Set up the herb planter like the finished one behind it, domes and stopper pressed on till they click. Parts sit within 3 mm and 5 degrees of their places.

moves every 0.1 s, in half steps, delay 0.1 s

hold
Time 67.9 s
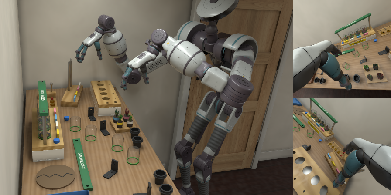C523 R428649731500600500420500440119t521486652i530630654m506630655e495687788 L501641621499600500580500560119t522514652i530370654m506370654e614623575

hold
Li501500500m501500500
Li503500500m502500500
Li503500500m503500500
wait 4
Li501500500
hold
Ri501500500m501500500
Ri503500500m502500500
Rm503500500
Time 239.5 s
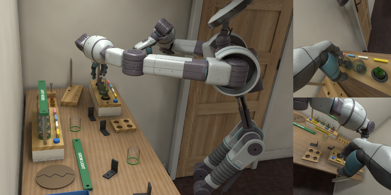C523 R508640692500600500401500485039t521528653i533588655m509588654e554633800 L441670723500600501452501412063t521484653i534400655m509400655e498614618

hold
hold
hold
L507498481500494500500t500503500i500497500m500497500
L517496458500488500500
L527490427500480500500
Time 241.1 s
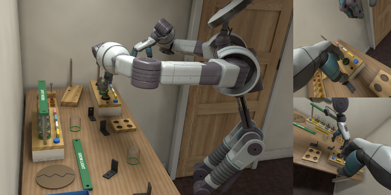C523 R508640692500600500401500484039t521528653i533588655m509588654e554633800 L463665669499600501503501400068t521486653i534397655m509398655e517601541

R498502498500502500500t500498500i500502500m500502500 L540500397498470498500e573486403
R486510489500504500500t500495500i500505500m500505500 L540502397498470498500e579492406
R470518476500506498500t500492500i500508500m500508500 L540502397500472498500e585498409
R448532461500512498500t500490500i500510500m500510500 L540508395500472498500e588506416
R432540448500516500500t500490500i500510500m500510500 L538510395498472500500e593508419
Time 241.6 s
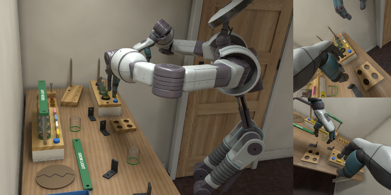C523 R505642690500600499401500487049t521523653i533593655m509593654e552634797 L473665644499600501527502404068t521486653i534397655m509398655e534599520

R425544440502516502500 L538514395498472500500
R423546438502516502500 L540516397500472500500
R423548440500518502500 L540520399500472498500
R423546440500518502500 L539522401498472498500
R421546440500518502500e454514427 L539528401498472500500
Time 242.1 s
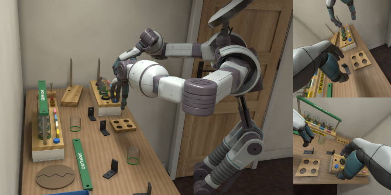C523 R484654673501600499400501504068t521514653i533603655m509603654e535641776 L484669614499600502554502416068t521486653i534397655m509398655e566606497

R421546440502518502500 L539532401498472500500
R421544440502518502500 L537534401500472500500
R423544440500516502500 L537534401500474500500
R423546440500516502500 L539536401498474498500
R423546442500518502500e469508422 L539534403498472498500e611528482
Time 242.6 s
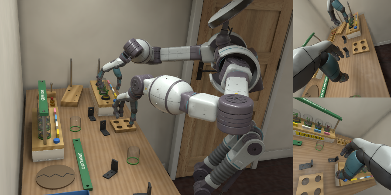C523 R465665659502600500402502518068t521514653i533603655m509603654e527644760 L493677590499600501572502430068t521486653i534397655m509398655e591612489

R421546440499518504500e470504418 L537534405500472500500
R421544440499518504500e474504414 L534534408500474500500
R421544440499518504500e477504409 L531532424498480500500
R421544440499518504500 L522530445498486500500
R421548442500516502500 L511528471500492500500
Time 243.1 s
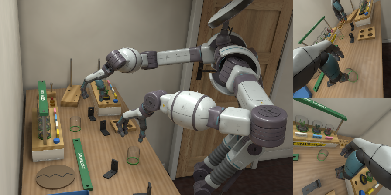C523 R443678642501600500406501535068t521514653i533603655m509603654e518646732 L504687564499600501587501450068t521486653i534397655m509398655e621619486

R424544444500516502500 L502520488500496500500
R439540455499514504500 L500510498
R459534469499510504500 L500504500
R478526484e496494475
R492518497e494488497
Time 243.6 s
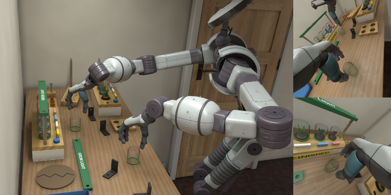C523 R428689630501600500411501546069t521514653i533603655m509603654e516646713 L505690561499600501588501452068t521486653i534397655m509398655e622619486

R498510502
hold
hold
hold
hold
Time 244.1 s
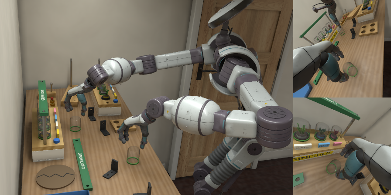C523 R427691630500600499411501546069t521514653i533603655m509603654e516645714 L505690562499600501588501452068t521486653i534397655m509398655e622619486

hold
R497510493e497488495 L503510505
R496522487502500500500e493478491 L505524509
R496536487e494478489 L505538507
R496544489e497484493 L503546505
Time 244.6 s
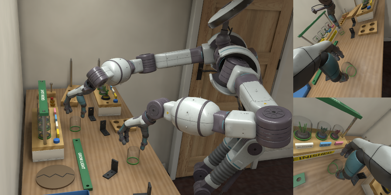C523 R427696628500600500411500546069t521514653i533603655m509603654e515642712 L505695563499600500588501452068t521486653i534397655m509398655e621619486

R496542497e499496496 L502542502
R500536500t500504500i500499500m500498500 L500536500t500497500i500501500m500502500
R500526502t500507500i500495500m500495500 L500524500t500494500i500505500m500505500
R500516500t500510500i500492500m500492500 L500516500t500491500i500508500m500509500
R500508500t500504500i500490500m500490500 L500508500t500490500i500510500m500510500
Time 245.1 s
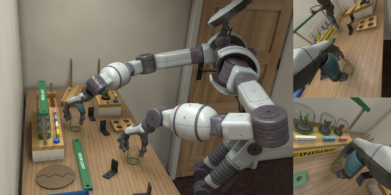C523 R426704627500600500411500546057t521520653i533598655m509598654e515643711 L506703563499600501588501452058t521481653i534402655m509403655e618618486

Rt500503500i500495500m500495500 Lt500497500i500506500m500505500
Rt500500499i500500499m500501500 Lt500502500i499502500m500501500
Rt501506499i500500499m500500499 Lt501497499i499502499m500502499
Rt501510499i500497500m500497499 Lt501491499i499504499m500503499
Rt500510499i500495500m500496499 Lt501489499i500505499m500504499
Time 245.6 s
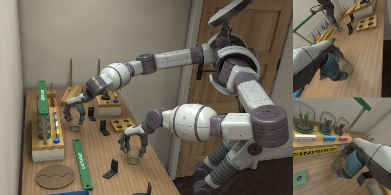C523 R426704627500600500411500546052t522523653i534595654m509595654e516643711 L506704563499600501588501452051t521479653i533407655m509407654e618618486

R500500500t500509499i499494500m500494499
Rt500509499i499494499 Lt500489499i500506499m500505499
Li499507499m500506499
Rt500510499
hold
